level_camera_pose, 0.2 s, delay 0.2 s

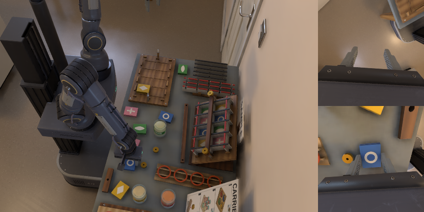R -110 1221 515, 0 100 -1, -99 0 15, 48. L -18 1022 1313, 0 100 0, -72 0 -69, 65. Base. Camera 1245, 1 83 55, 100 -1 0
R473805379500600499401500515048 L496756578500600500428500431065 B500500500

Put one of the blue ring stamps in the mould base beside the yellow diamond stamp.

R473803379500600499401500514039
